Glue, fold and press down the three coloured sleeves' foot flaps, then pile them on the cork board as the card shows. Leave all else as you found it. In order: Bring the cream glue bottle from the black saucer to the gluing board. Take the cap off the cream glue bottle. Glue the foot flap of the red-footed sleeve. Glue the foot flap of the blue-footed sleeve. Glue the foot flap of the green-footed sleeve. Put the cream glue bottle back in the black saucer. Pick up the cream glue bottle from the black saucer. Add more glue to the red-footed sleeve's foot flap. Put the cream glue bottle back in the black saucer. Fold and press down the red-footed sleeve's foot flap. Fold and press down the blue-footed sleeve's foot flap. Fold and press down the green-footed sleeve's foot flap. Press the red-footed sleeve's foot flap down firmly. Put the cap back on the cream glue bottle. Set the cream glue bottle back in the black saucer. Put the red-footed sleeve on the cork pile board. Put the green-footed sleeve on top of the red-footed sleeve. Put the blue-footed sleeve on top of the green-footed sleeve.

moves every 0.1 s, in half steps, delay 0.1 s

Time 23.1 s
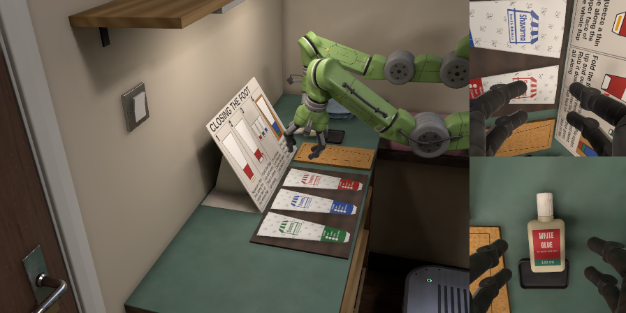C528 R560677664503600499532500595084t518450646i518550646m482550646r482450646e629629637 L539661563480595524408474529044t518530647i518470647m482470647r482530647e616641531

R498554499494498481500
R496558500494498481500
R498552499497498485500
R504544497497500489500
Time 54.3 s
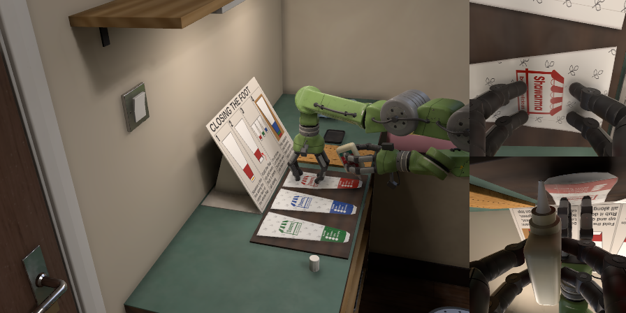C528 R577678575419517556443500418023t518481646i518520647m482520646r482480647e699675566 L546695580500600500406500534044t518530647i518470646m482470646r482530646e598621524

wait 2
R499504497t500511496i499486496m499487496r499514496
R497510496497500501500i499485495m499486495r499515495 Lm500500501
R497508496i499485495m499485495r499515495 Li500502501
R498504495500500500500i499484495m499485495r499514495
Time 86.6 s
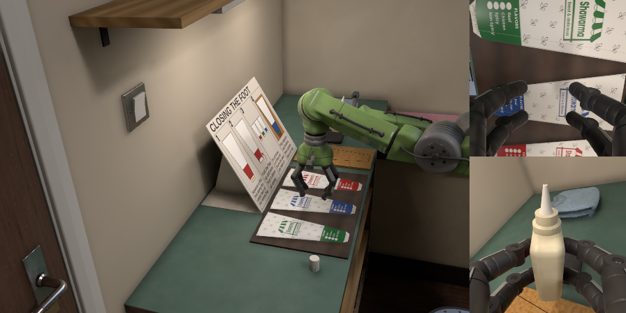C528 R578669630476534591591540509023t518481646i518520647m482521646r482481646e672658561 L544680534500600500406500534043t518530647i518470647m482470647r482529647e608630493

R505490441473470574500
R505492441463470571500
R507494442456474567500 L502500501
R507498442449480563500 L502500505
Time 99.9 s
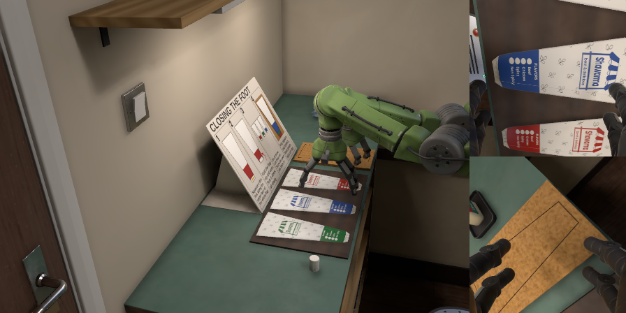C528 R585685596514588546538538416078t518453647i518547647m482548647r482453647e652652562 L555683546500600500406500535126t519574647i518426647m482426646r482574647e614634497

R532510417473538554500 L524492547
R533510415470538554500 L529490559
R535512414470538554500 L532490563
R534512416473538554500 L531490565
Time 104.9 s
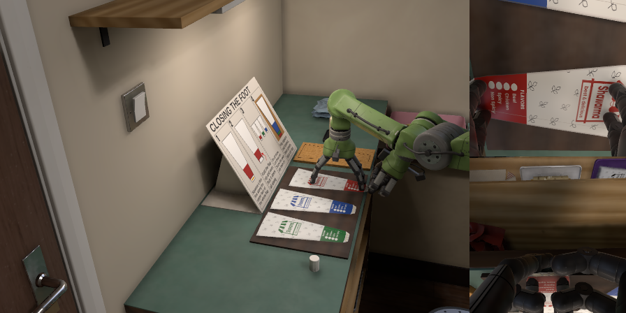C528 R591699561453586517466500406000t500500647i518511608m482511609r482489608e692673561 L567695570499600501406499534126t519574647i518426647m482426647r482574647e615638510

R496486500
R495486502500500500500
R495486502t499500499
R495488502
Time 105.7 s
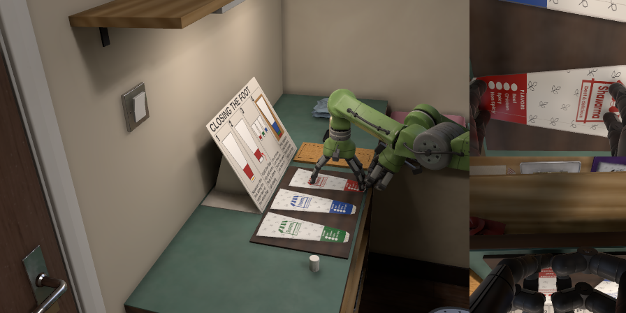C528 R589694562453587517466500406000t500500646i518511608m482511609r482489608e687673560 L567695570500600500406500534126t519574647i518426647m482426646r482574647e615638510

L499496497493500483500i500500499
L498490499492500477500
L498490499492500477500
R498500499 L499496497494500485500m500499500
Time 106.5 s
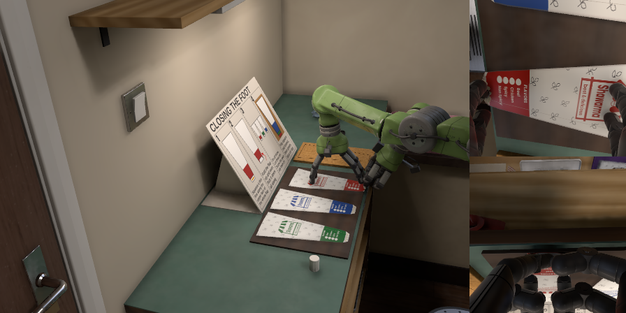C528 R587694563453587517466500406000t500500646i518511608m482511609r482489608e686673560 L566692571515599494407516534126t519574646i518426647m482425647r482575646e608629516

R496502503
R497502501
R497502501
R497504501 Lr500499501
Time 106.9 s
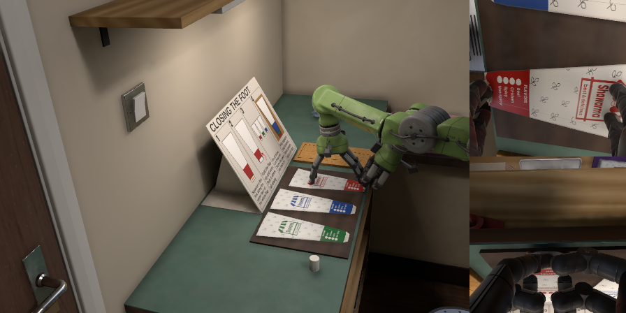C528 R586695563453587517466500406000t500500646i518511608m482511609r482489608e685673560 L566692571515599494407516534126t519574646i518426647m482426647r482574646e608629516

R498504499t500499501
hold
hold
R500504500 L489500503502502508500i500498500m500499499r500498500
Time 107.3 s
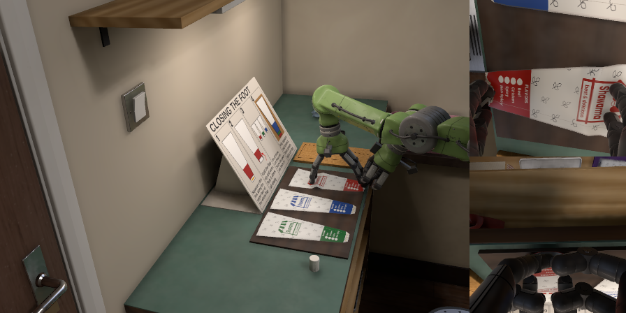C528 R586695563453586517466500406000t500501646i518511608m482511608r482489608e685673560 L566692571515599495407516534126t519574646i518427647m482427647r482574647e608629516

Rt501499501 L475500512508504518500
R501504498 L470504513508504518500r500500499
L474508511506500515500i500501500
Rt501498501 L484514505503500511500r500502500
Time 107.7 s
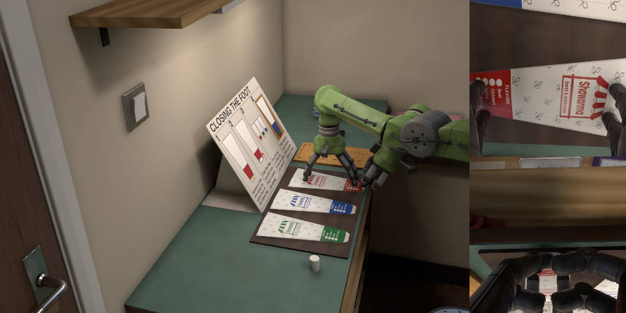C528 R586695563452586517466500406000t500501646i518511608m482511608r482489608e685673560 L560694573502600499407502536126t519574647i518425647m482426646r482573647e609632515

R501502498 L495516502502500508500
R504494497t501497502 L501510498503500504500
R505486496 Lm500501501
R500488491 Lm500502501
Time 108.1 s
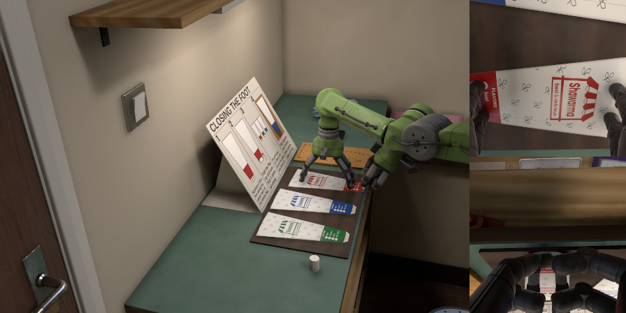C528 R586694563453587517466500406000t500499648i518511608m482511608r482489608e685673560 L559695574499600500407499537126t519574647i518425646m482424646r482574647e609634515

R497494485t500501499 Li500502501
R494500490 Lm500503501
R494504499 Li500503501
R497510501
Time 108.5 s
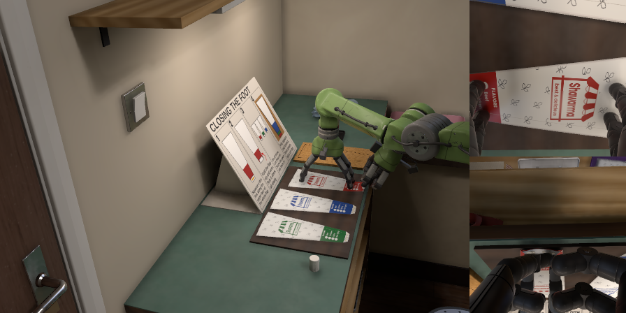C528 R585694561453587517466500406000t500500647i518511608m482511608r482489608e684673560 L559695574499600500407499537126t519574647i518425646m482425646r482574647e609634515

R500512500 Li500503501m500503501
R501508498
Lr500499500
R501504498 L501506498m500503502
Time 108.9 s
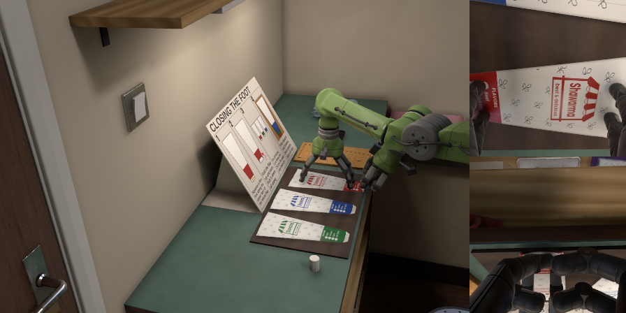C528 R585695562453586517466500406000t500500646i518511608m482511608r482489608e684673560 L559695574499600500407499537126t519574647i518425646m482425646r482574647e609634515

R501502498 Li500503502
R501494489 Lm500504502
R501486485 Li500504502
R499488490 Lt500501500
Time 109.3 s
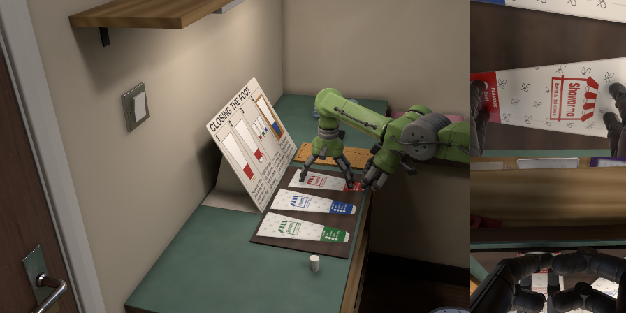C528 R585694560453587517466500406000t500500647i518511608m482511608r482489608e683673560 L559695574500600500407500537126t519574647i518425646m482425647r482574647e609633515

R495500497 Lm500505502
R496510500 Li500505502
R500514500 Li500505501m500505501
hold
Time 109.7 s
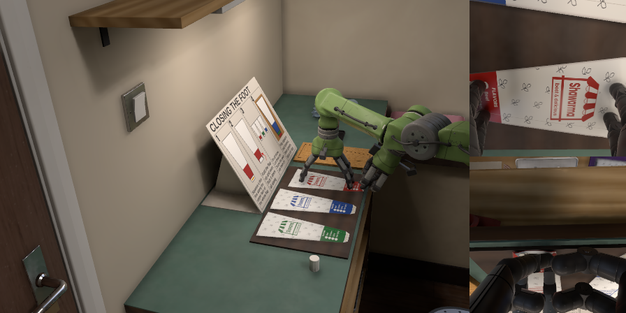C528 R584695560453586517466500406000t500500646i518511608m482511608r482489608e683673560 L559695574500600500407500537126t519575647i518426646m482426646r482574647e609633515

R501504498 Lm500505501
hold
R501502498
R504494497 Lt500499500i500505502
R507486499 Lm500505502
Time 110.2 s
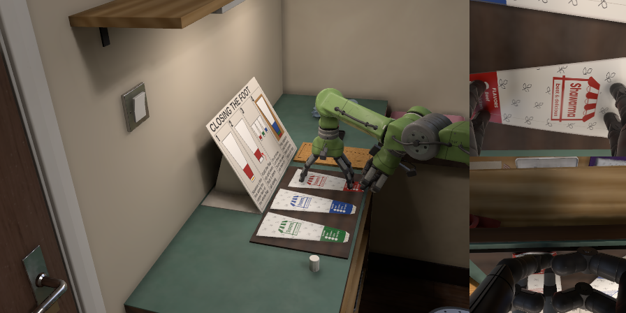C528 R585695560453586517466500406000t500500647i518511608m482511608r482489608e683673560 L559695574500600500407499537126t519575647i518425646m482426646r482574647e609634515

R515486519
R517494536 Li500505503
R508500527
R499506511 Li500506503
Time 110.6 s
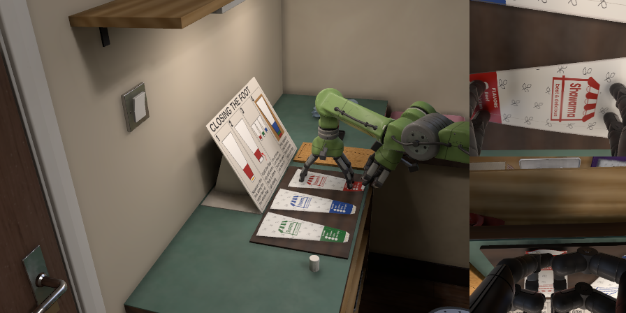C528 R587693564453587516466499406000t500500647i518511608m482511608r482489608e685673560 L559695574500600500407499537126t519574647i518425646m482426646r482574647e609633515

R496512503 Lm500505502
R498514499
R501508498 Lm500504502
hold
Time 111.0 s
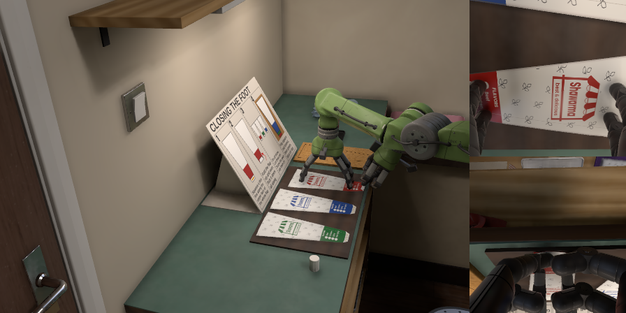C528 R587695565453586517466500406000t500500646i518511608m482511608r482489608e686673560 L559695574500600500407500537126t519574647i518426647m482427647r482574647e609633515

hold
R501502498 Li500505501
R507494504 Lm500503501
R511486508
R505490507t500500501 Lm500502501
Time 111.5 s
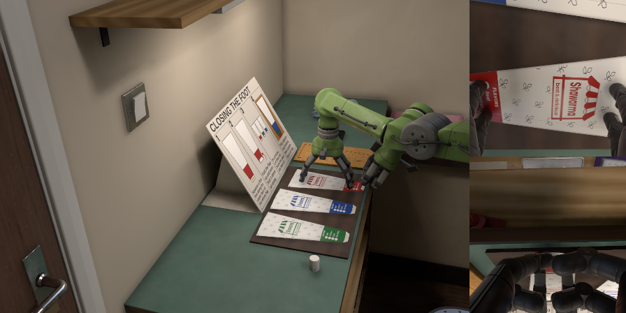C528 R588694566453587517466500406000t500500646i518511608m482511608r482489608e687673560 L559695574500600500407500537126t519574647i518427647m482427647r482574647e609633515

R495500504
R495510502
R498512499
R501508498t500500499 Li500504502m500502501
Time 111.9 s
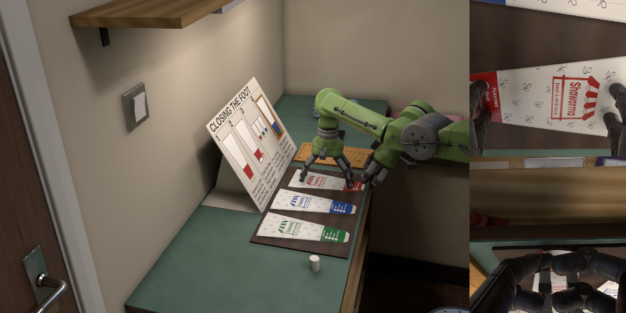C528 R587695567453587517466500406000t500500647i518511608m482511608r482489608e686673560 L559695574500600500407500537126t519574647i518427647m482427647r482574647e609633515

hold
Li500503502m500501501
R501502498
R503494499 Li500503501m500501500
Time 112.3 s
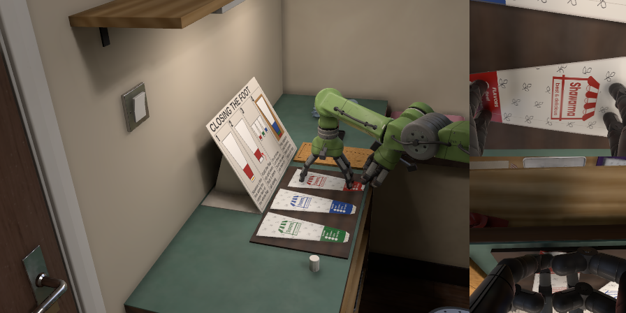C528 R587695567453586517466500406000t500500646i518511608m482511608r482489608e687673560 L559695574500600500407500537126t519574647i518427647m482427647r482574647e609633515

R502486496
R499484493t501500501
R497486489t500500501
R496490486
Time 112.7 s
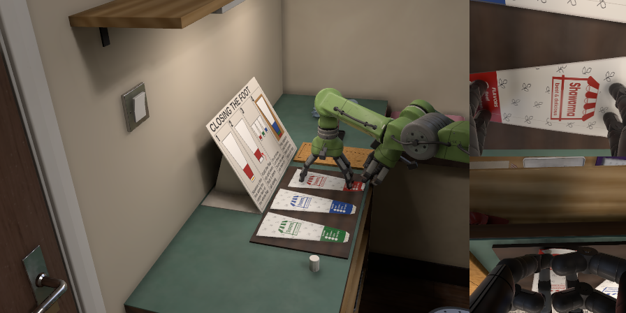C528 R587693566453587517466500406000t500500647i518511608m482511608r482489608e685673560 L559695574500600500407500536126t519574647i518427647m482426647r482574647e609633515

R496492486 Li500503501
hold
hold
hold
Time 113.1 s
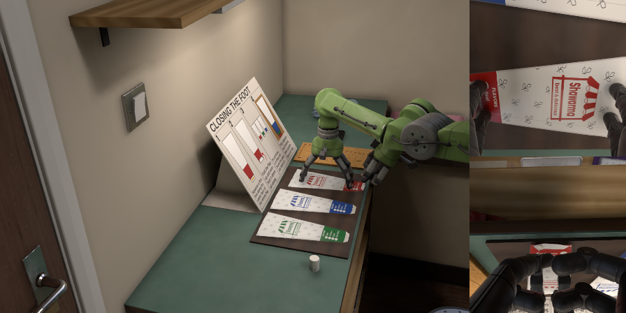C528 R586691564453587517466500406000t500500647i518511608m482511608r482489608e684673560 L559695574500600500407500536126t519574647i518426647m482426647r482574647e609633515

R503504511 Li500502501
R503510520501500498500
R499512515
R496510507
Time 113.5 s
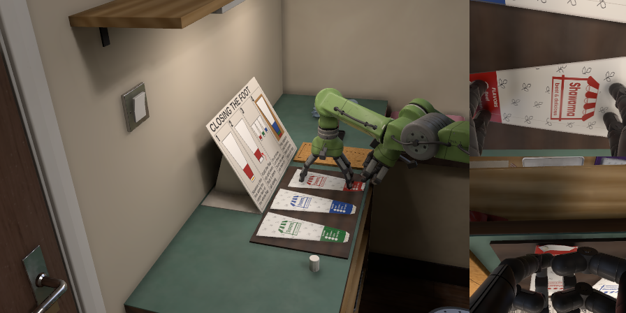C528 R586693567454587517466500406000t500500647i518511608m482511608r482489608e684673560 L559695574500600500407500536126t519574647i518426647m482426647r482574647e609633515

R497512501 Lm500501501
R499514497
R501508498
Lm500501500
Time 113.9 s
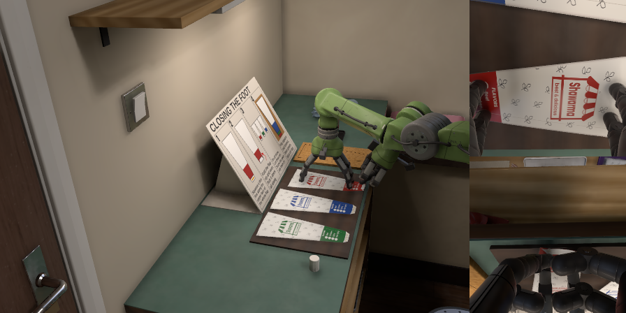C528 R586695568453587517466500406000t499501647i518511608m482511608r482489608e685673560 L559695574500600500407500536126t519574647i518426647m482426647r482574647e609633515

Rt501499500
R501504498
R501496498
R502486496
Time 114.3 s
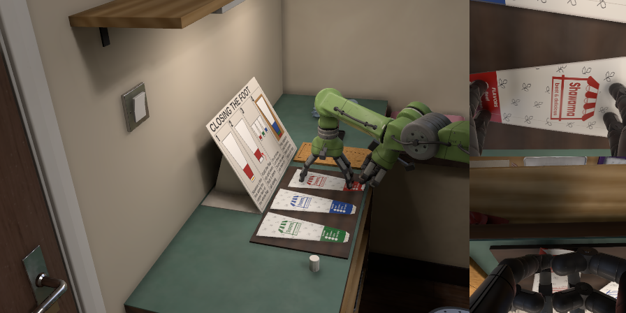C528 R586695568453587517466500406000t500500646i518511608m482511608r482489608e685673560 L559695574500600500407500536126t519574647i518426647m482426647r482574647e609633515

R498482495t501499500 Li500502501
R497488489 Lm500501500
R496490486t500501500
R496490486
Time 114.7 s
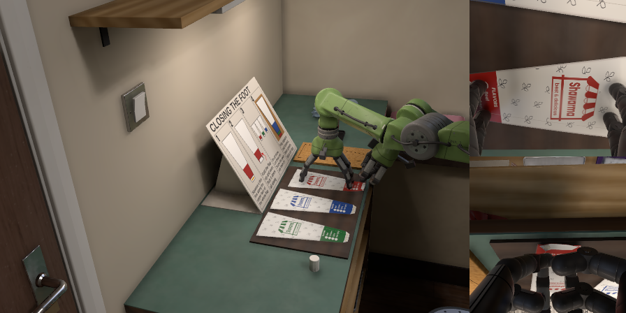C528 R585692566454587517466500406000t501499646i518511608m482511608r482489608e683673560 L559695574500600500407500536126t519574647i518426647m482426646r482574647e609633515

Li500501501m500500501
Lr500501500
hold
Li500502500
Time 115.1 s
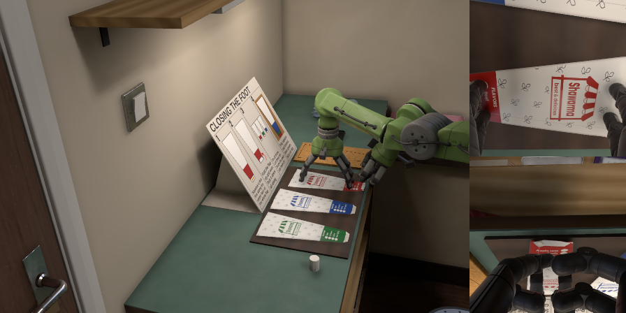C528 R585691565454587517466500406000t500501647i518511608m482511608r482489608e682673560 L559695574500600500407500536126t519574647i518426647m482426647r482574647e609633515

R503500499 Lm500501500r500499500
R509504505 Lr500499500
R514508512501500503500
R508510511
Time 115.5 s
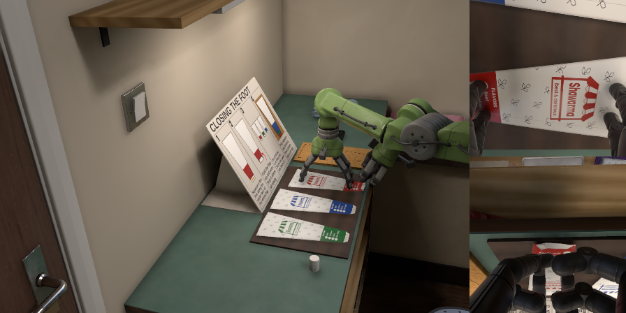C528 R587693567453586517466500406000t500501647i518511608m482511608r482489608e684673560 L559695574500600500407500536126t519574647i518426646m482426647r482574647e609633515

R500510504
R496514500
R498516499
R501510498
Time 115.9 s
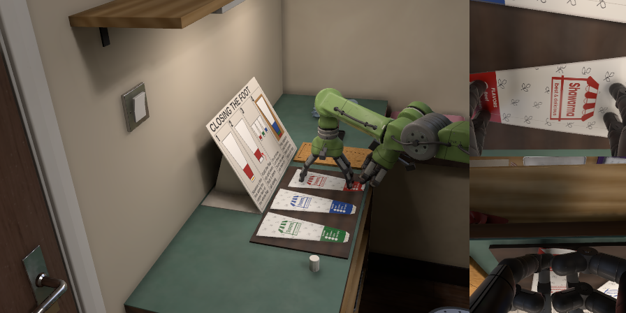C528 R586695567452586517466500406000t500501646i518511608m482511608r482489608e686673560 L559695574500600501407500536126t519574647i518426646m482426646r482574647e609633515

Rt500499501 Li500502501
hold
Rt501498501
hold
hold
Rt501498502
Rt501497502
Li500501501
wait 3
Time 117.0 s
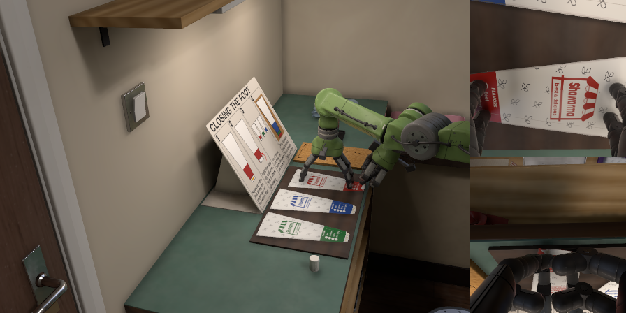C528 R586695567452586517466500406000t500501646i518511608m482511608r482489608e686673560 L559695574500600500407500536126t519574647i518426647m482426647r482574647e609633515

hold
Rt502496502
hold
hold
Rt502496503
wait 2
R503500499
R503494499
R504494500
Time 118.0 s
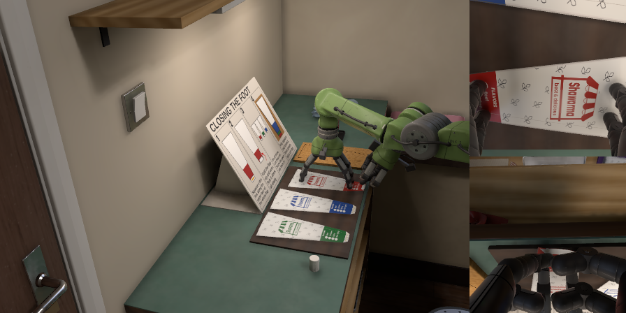C528 R586694567452586517466500406000t501498648i518511608m482511608r482489608e685673560 L559695574500600500407500536126t519574647i518426647m482426646r482574647e609633515

R509498500 Li500502501
R507506499t500499500
R503510499t499500500 Lm500502501
R501510498t500501500
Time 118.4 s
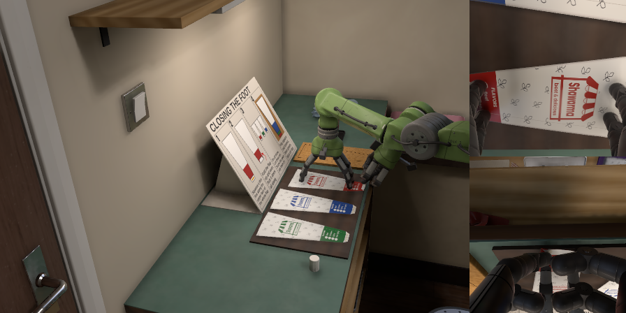C528 R587695567452586517466500406000t500498648i518511608m482511608r482489608e687673560 L559695574500600500407500536126t519574647i518426647m482426647r482574647e609633515

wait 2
Rt501501500
Li500501500
Rt502501500 Lm500501500
Rt502501500
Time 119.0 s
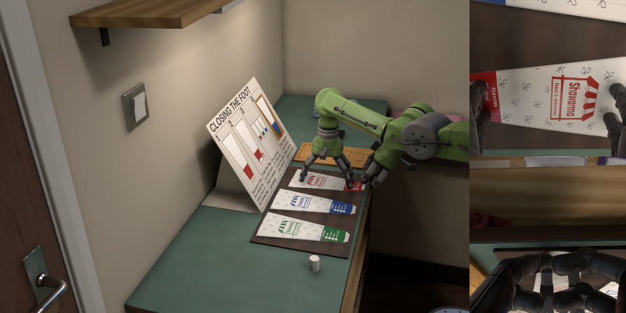C528 R587695568452586518466500406000t500499647i518511608m482511608r482489608e687673560 L559695574500600500407500537126t519574647i518426647m482426646r482574647e609633515

hold
Rt502502500
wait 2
R497496496
R498486495t502502500
R495484493
R494488490 Lt500501500m500502501
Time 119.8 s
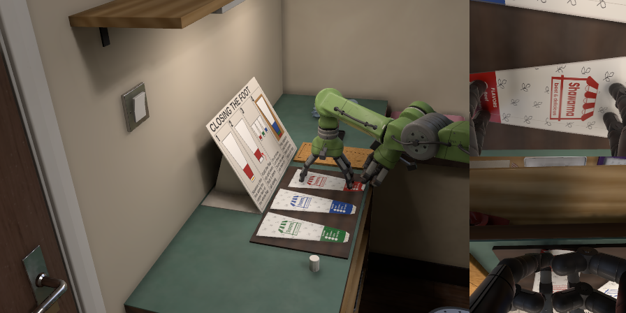C528 R587693567452586517466500406000t501501647i518511608m482511608r482489608e685673560 L559695574500600500407500537126t519574647i518426646m482426646r482574647e609634515

R494490490t499500500
R496492491 Lr500501500
R498494495t499499500
hold
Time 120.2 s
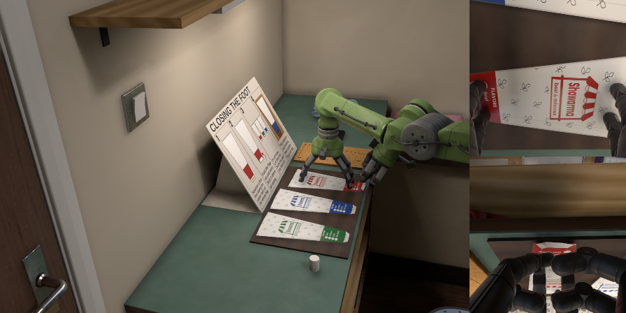C528 R586691565453586517466500406000t501501647i518511608m482511608r482489608e683673560 L559695574500600500407500536126t519574647i518426646m482426646r482574647e609633515

Li500502501
Lm500502502
Lt499499500r500499500
R506506501498502499500
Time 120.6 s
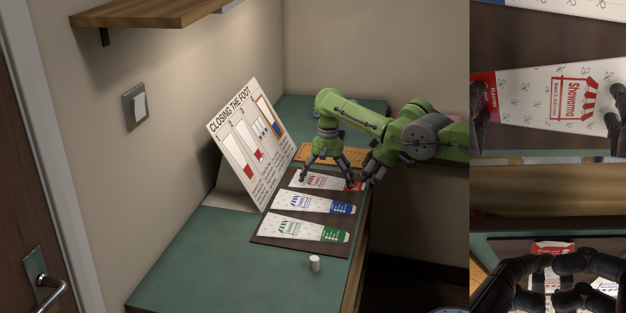C528 R586691565453586517466500406000t500500647i518511608m482511608r482489608e683673560 L559695574500600500407500536126t518574647i518426646m482426647r482574647e609633515

R513512505 Lt500499500
R511512506 Lt501500500i500502501
R504512505 Lm500503500
R502514501
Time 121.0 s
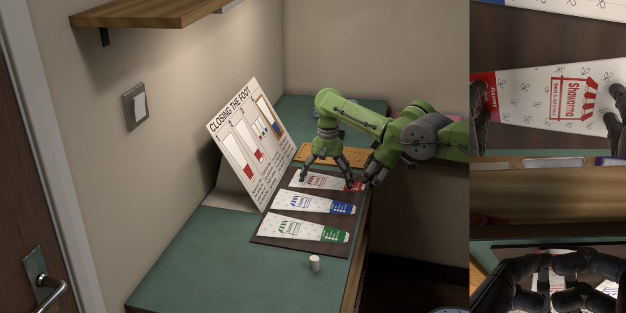C528 R587694567453587517465500406000t500500647i518511608m482511608r482489608e686673560 L559695574500600501407500536126t519574647i518426647m482426647r482574647e609633515

R501514498
R501510498
hold
hold
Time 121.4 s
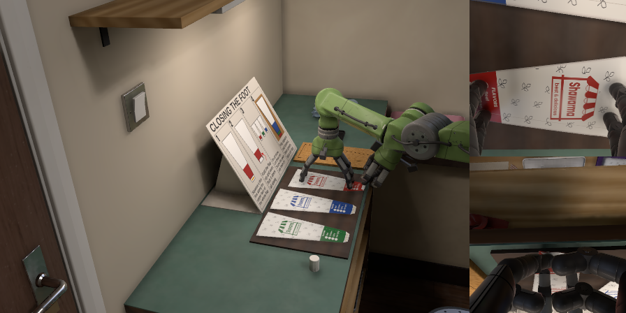C528 R587695567452586517465500406000t500501646i518511608m482511608r482489608e687673560 L559695574500600500407500537126t519574647i518426647m482426646r482574647e609633515

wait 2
Li500501501m500502501
hold
Rt501498501
R501508498t501498502 Li500501500
R500508500
R502508501
R501508503
